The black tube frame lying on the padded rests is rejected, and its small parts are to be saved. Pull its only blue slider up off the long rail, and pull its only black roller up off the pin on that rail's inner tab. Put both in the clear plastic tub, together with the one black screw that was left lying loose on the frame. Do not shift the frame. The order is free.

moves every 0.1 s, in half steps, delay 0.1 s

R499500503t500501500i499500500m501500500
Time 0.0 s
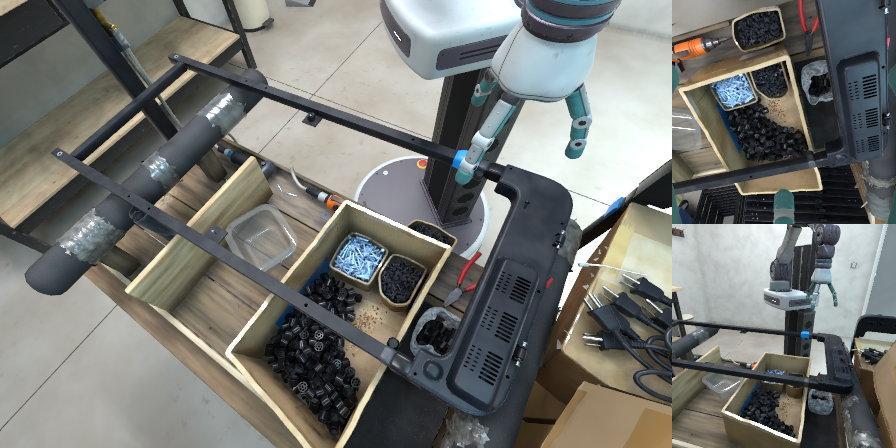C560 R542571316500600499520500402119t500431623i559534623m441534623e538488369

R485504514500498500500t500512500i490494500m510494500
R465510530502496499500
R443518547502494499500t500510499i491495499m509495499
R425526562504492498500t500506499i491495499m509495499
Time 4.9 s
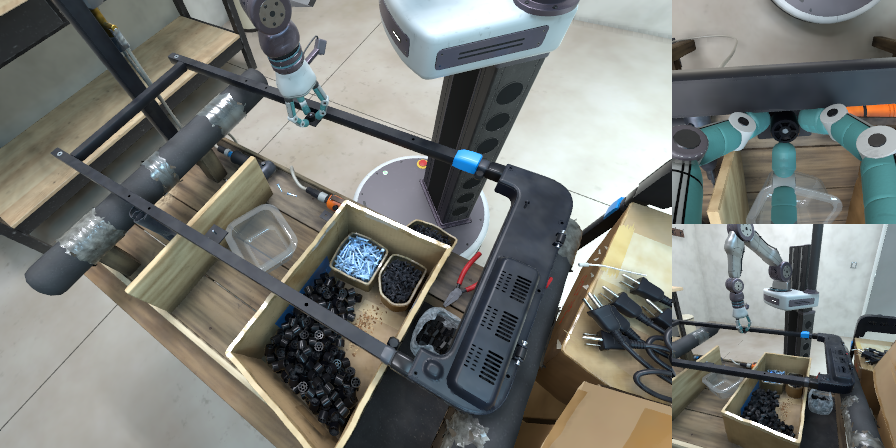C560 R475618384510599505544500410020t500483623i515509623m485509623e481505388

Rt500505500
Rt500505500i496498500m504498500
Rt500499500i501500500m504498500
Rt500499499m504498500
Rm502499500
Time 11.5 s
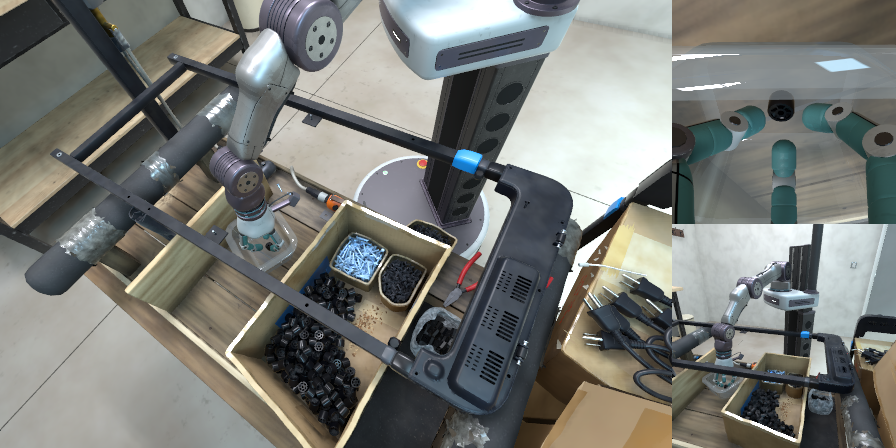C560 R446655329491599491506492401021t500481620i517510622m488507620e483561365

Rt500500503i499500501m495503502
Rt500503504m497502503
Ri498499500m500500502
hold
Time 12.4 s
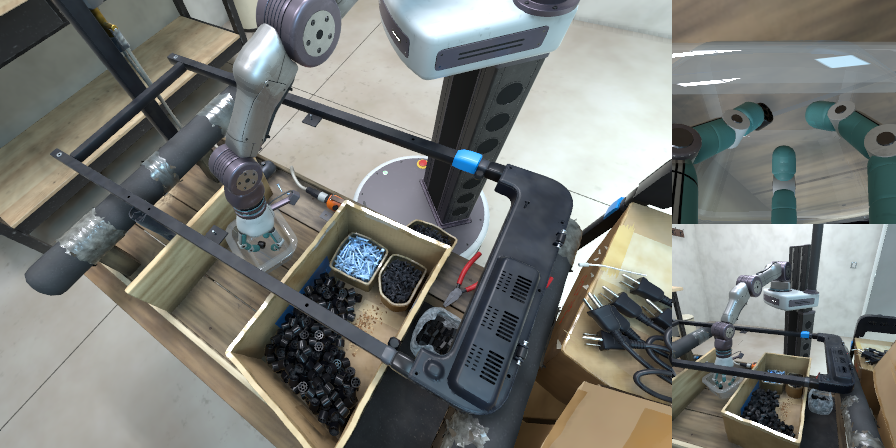C560 R446653329491599491506492401028t500479623i519511623m482510623e483559365

R504442509
R506436513
R509428514
R512416516
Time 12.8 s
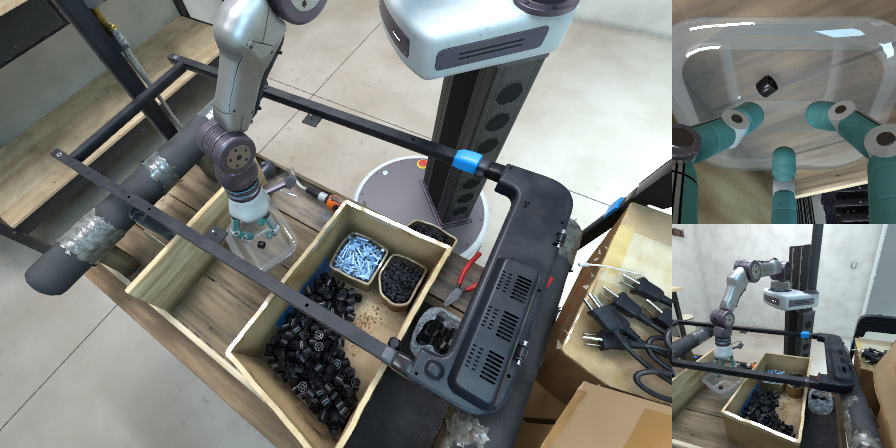C560 R447640331490599491506492401029t500479623i519511623m481511623e482544364

R518404518
R529402519503496496500
R544406517505492496500
R566424513508484494500
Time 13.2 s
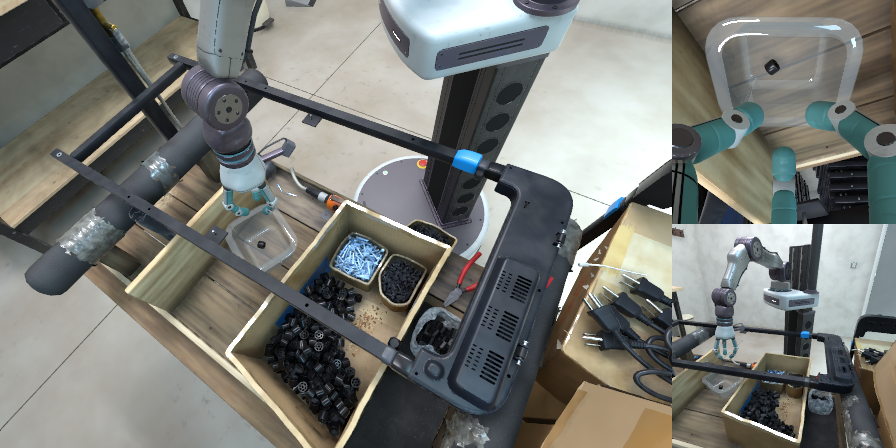C560 R452621334491599492508492401029t500479623i519511623m481511623e484524366

R588442507509476491500
R601460503513470490500
R606472500513468490500
R608482499515466489500
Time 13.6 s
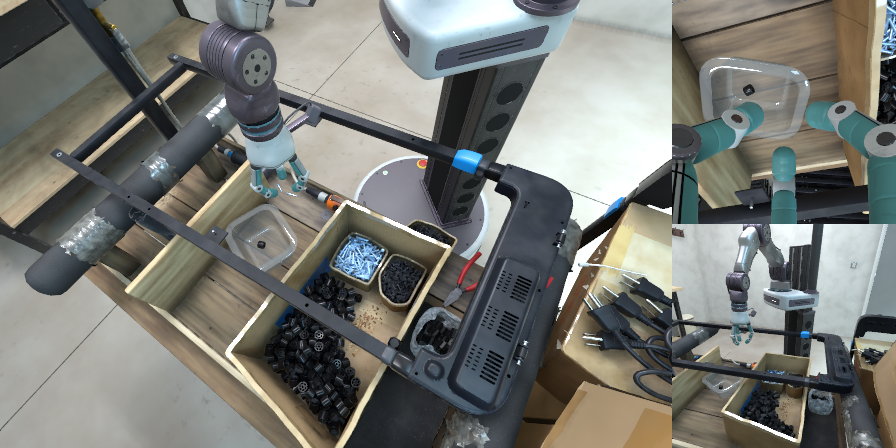C560 R467610335497600496522497402029t500479623i519511623m481511623e494509366

R608486499515466489500
R607488498515466490500
R607488498515466490500
R607490498516466492500
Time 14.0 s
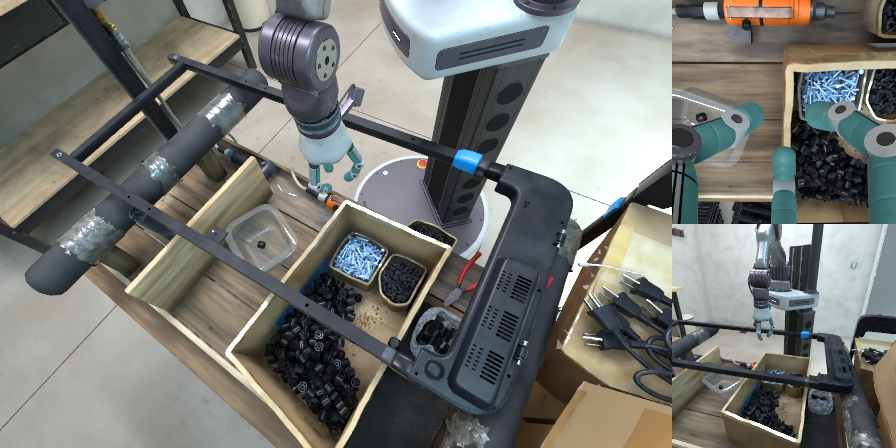C560 R493606334504600508547505412029t500479623i519511623m481511623e505504362

R606490498516466492500
R604490499517468494500
R604490499518468496500
R603490497516466497500
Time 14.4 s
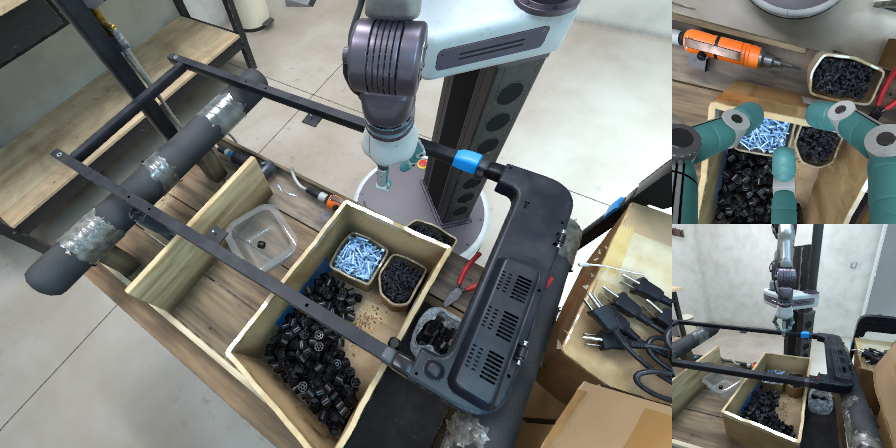C560 R516604334505598520567512426029t500479623i519511623m481511623e519502358

R600492501517466499500
R591496510515472499500
R578502520512478501500
R553510528505486502500
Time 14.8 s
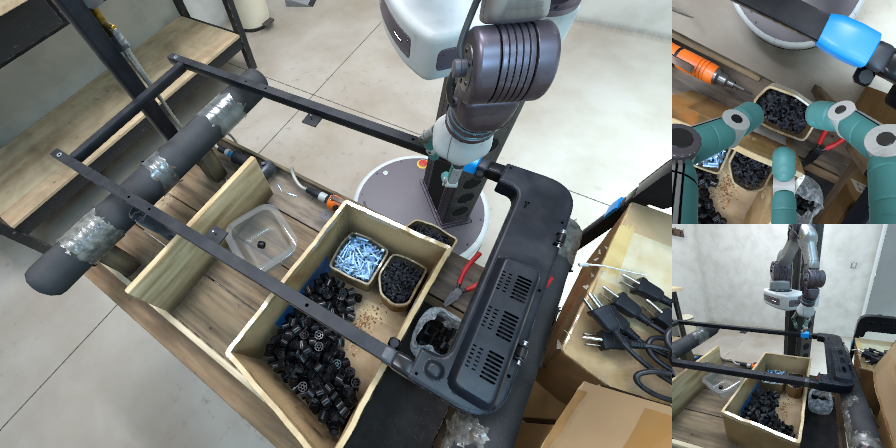C560 R537602335500595532581519444029t500479623i519511623m481511623e535503354

R526514532503494501500
R506510522
R497504508500500500500
hold
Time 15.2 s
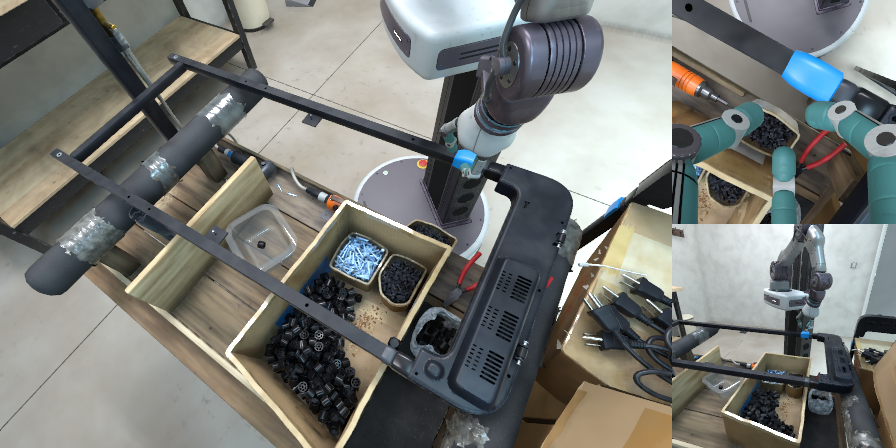C560 R543605340497594533583521448029t500479623i519511623m481511623e541503354

hold
hold
hold
R496498502
R495498503
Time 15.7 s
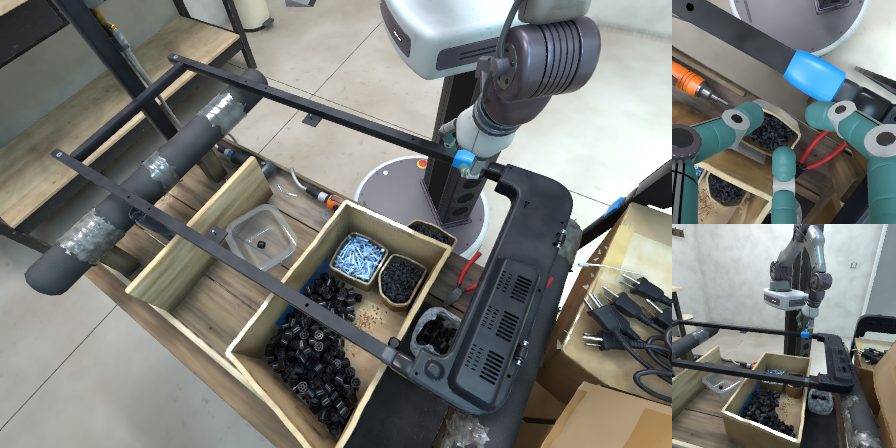C560 R543605340497594534583521448029t500479623i519511623m481511623e541503354

hold
hold
hold
R504506509t500488500i510506500m490506500
R509514520t500487500
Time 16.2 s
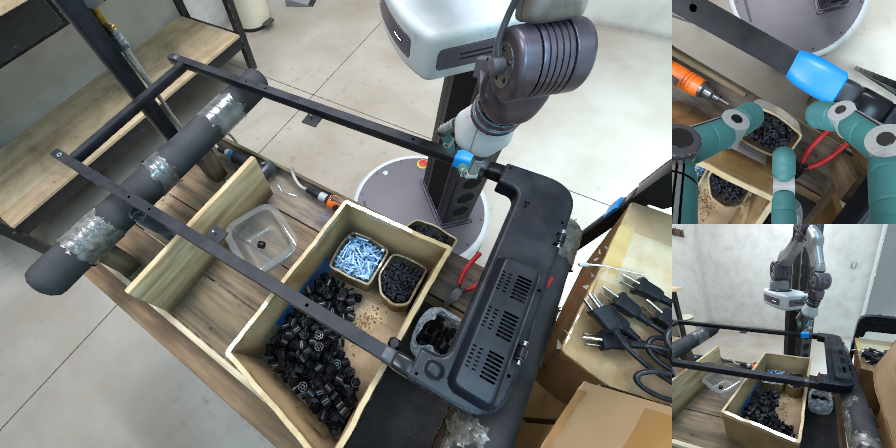C560 R542605340497594534583521448029t500479623i519511623m481511623e541503354

R512516525i509505500m491505500
R510516526501498502500
R509516523
R508518521
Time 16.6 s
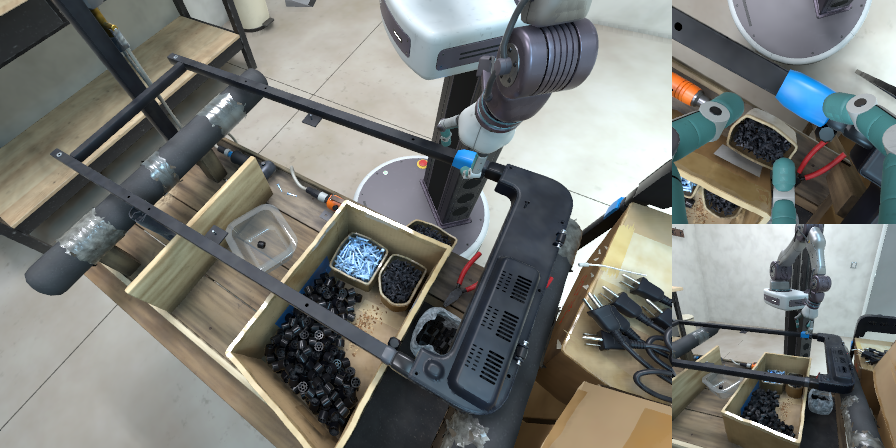C560 R545607344496594533583522449051t500467623i528516623m472516623e543504354

R506518517498500501500
R504520513
R502522508500500500500
R500522504
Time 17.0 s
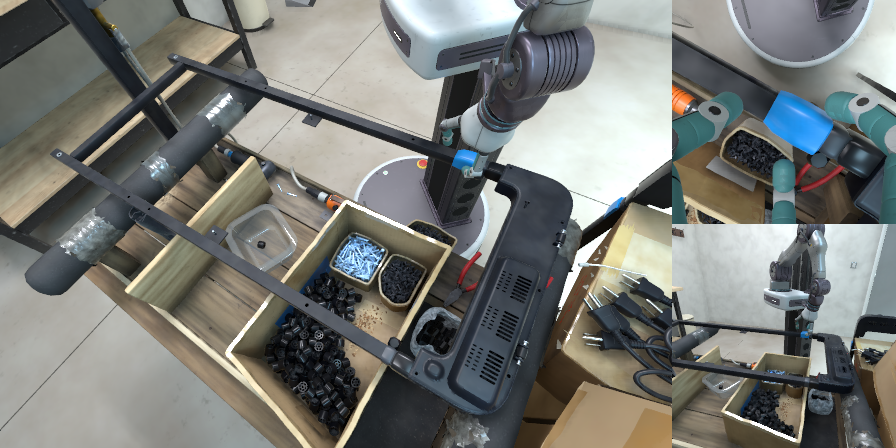C560 R547612348495594533583523449054t500466623i529517623m471517623e545505353

R497520504
R496518502
R498512501
R498506501
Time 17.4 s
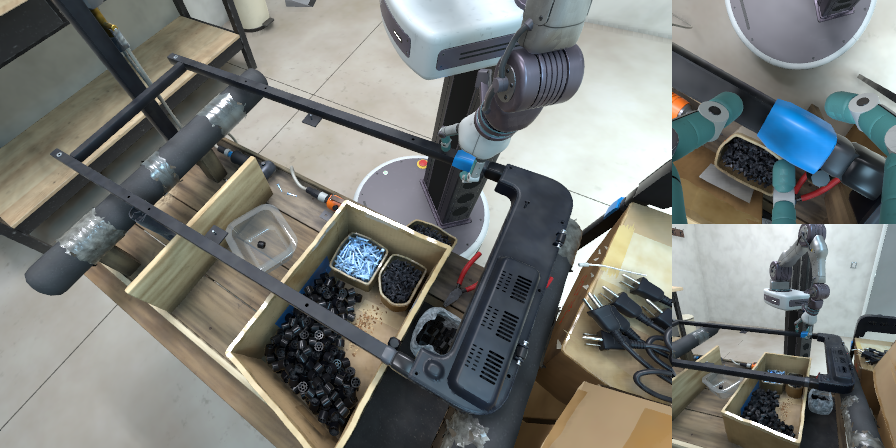C560 R547616348495594534583523449054t500466623i529517623m471517623e546509351

hold
Rt500503500
Rt500504500
Rt500506500i496497500m504498500
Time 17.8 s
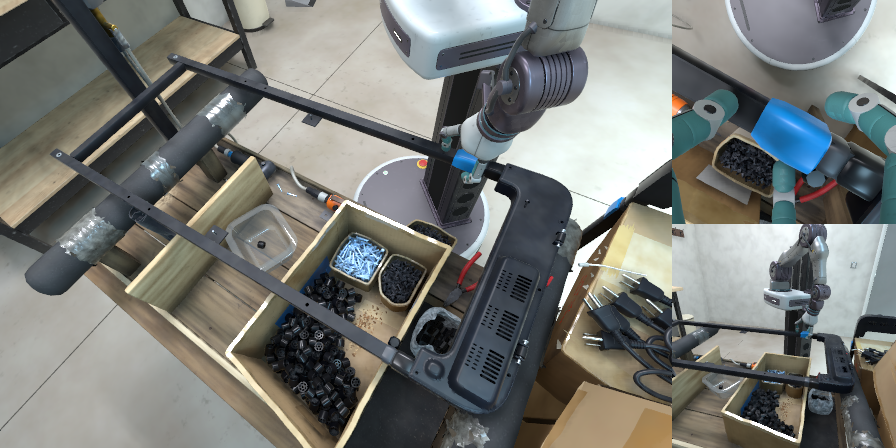C560 R548616348494594534583523450056t500463623i529517623m471517623e547509351

Rt500505500
Rt500505500i495497500m504498500
Ri495497500m504498500
Rt500505500i495497500m504498500
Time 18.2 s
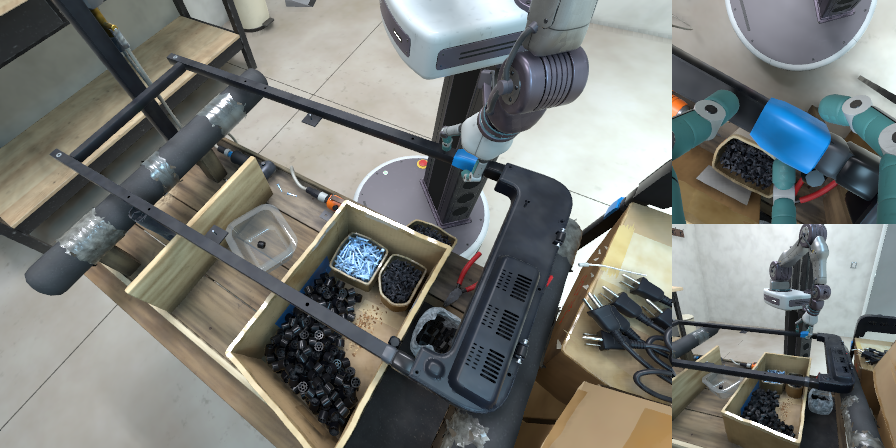C560 R548616348494594534583524450051t500464623i526515623m474515623e547509351

Ri495497500m504498500
Rt500501500i495497500m504498500
Ri495497500m504498500
Ri495497500m504497500
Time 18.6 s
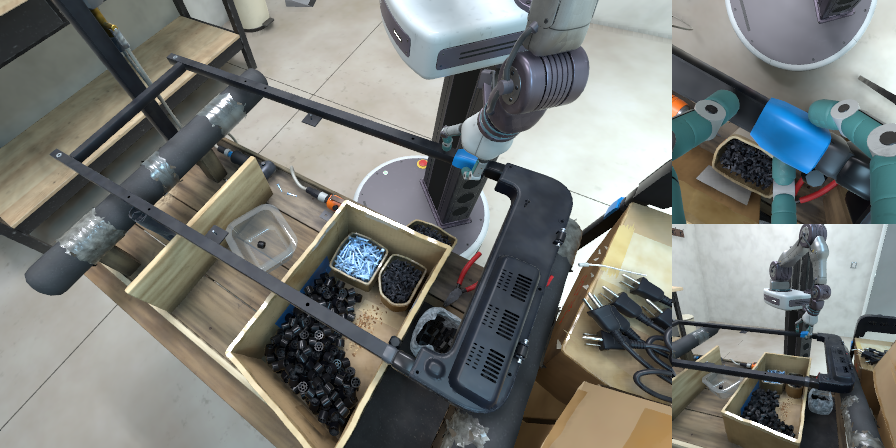C560 R548616348494594534583524450042t500464623i520511623m478513623e547509351

Rt500506499i494497497m506497498
Rt500518495i481489489m519489490
Rt500530489i469482476m531482477
Rt500537483i463479465m538478466
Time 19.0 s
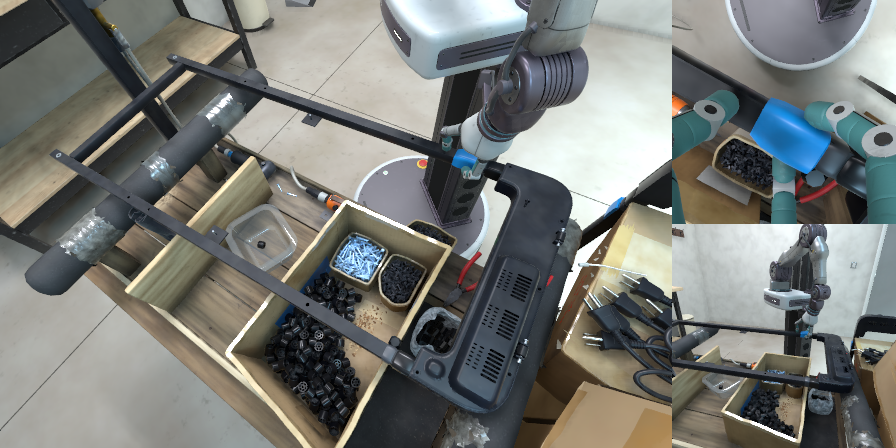C560 R548616348494594534583524449039t500465623i518510623m480512623e547509351

Rt500530486
Rt500516492
hold
hold
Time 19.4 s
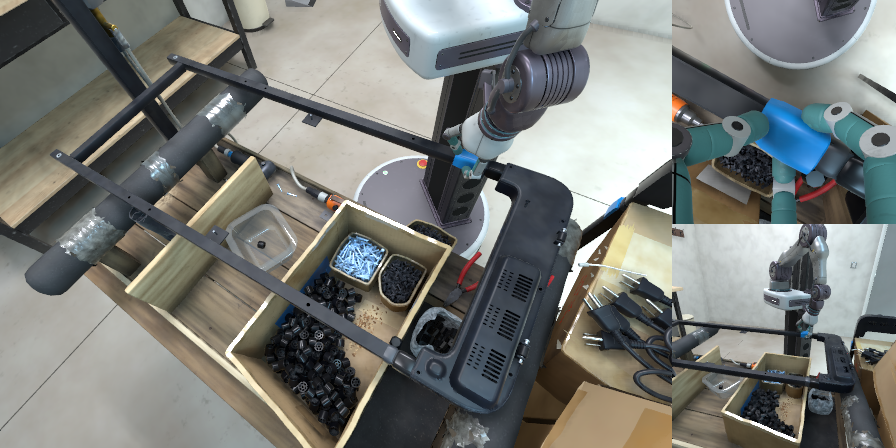C560 R548616348494594533583523449026t500483617i516509623m480512623e547509351

hold
hold
hold
hold
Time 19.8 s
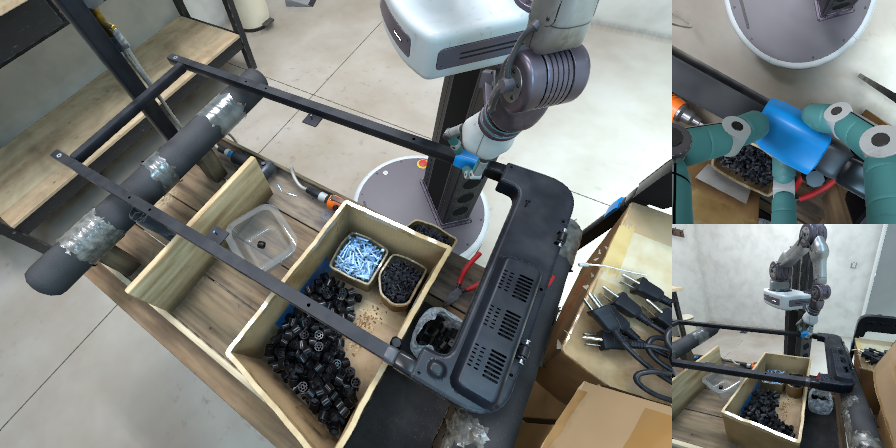C560 R548616348494594533583523449026t500483617i516509623m480512623e547509352

Rt500487502
Rt500477502
Rt500475502
Rt500477500
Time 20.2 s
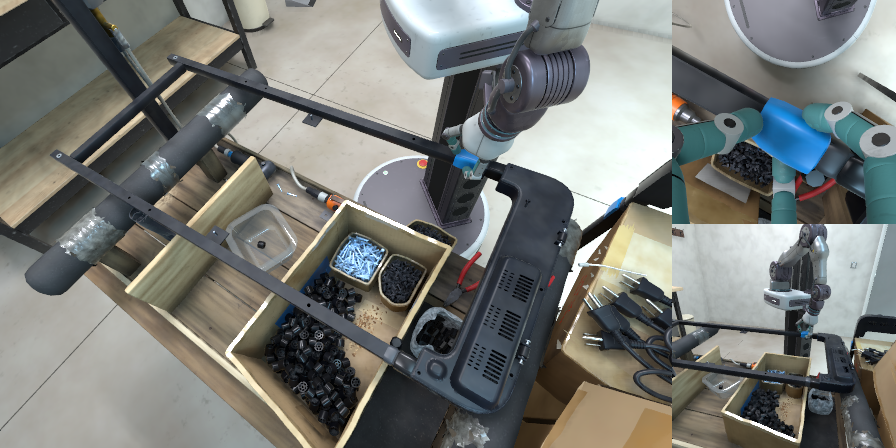C560 R548617348494594533583523449028t500479617i517510623m480511623e547509351

Rt500499500m537479467
Rt500510500
hold
hold
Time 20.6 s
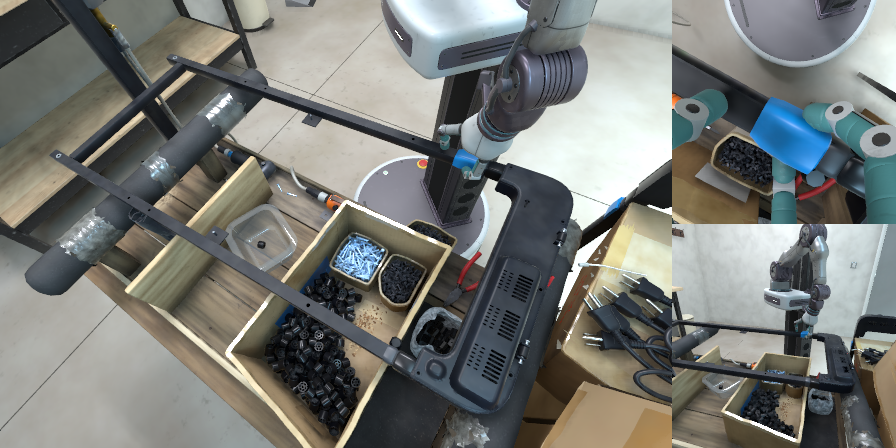C560 R548617348494594532583522449040t500461619i517510623m481511622e546509351

hold
hold
R495502503495500498500
R495502503485498496500
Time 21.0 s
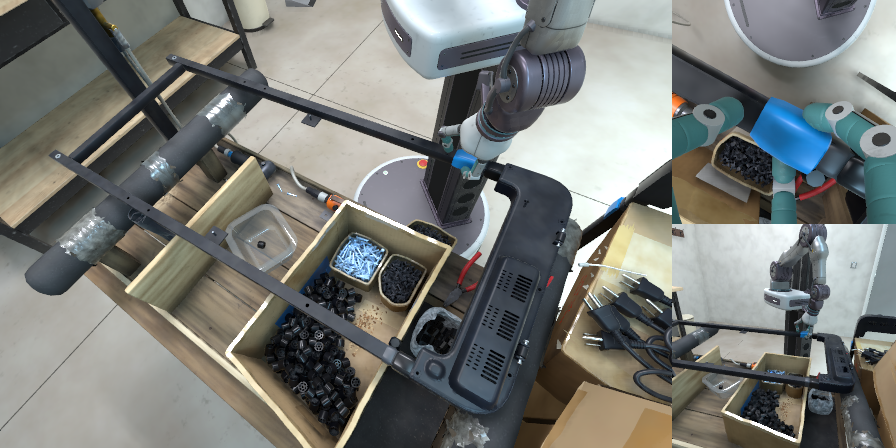C560 R547617348495595532583522449036t500468619i517510623m481511622e546509351

R495500503482498495500
R495500503482496495500t500505500
R492502502483496497500t500509500
R489502501485498496500t500513500i466480467
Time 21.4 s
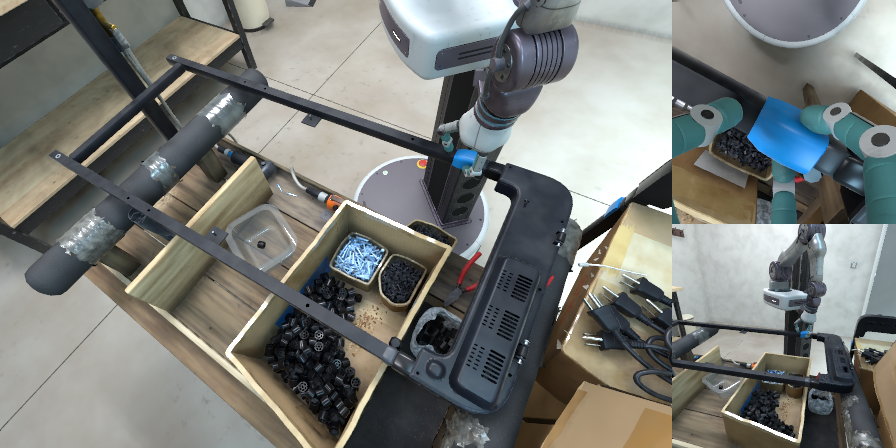C560 R548616348496598522584515448035t500467618i515509622m481511623e547506354

R489504501488498497500t500516499i466481468
R488506499489498496500t500515498i467481469m537478466
R488508499t500510499
hold
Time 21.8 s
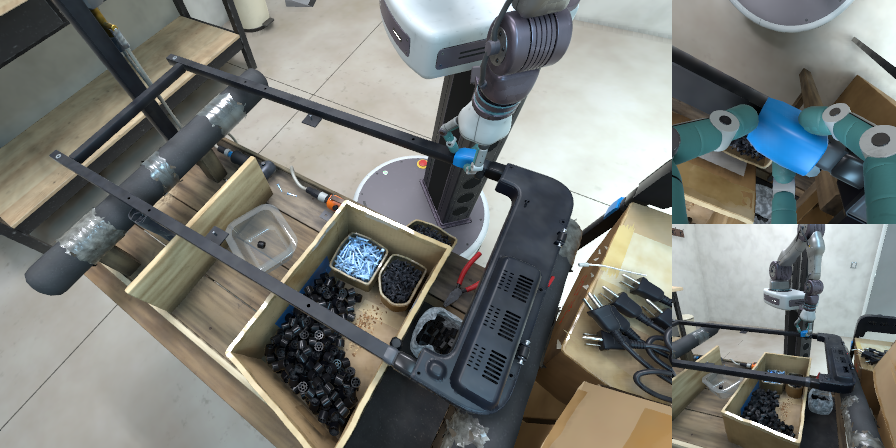C560 R548616349498599513585509448028t500477618i515508621m480512623e546503355

hold
R495500498504500500500
R497490499512500503500
R497476499512500503500t500492500
R496460500507500501500t500487498
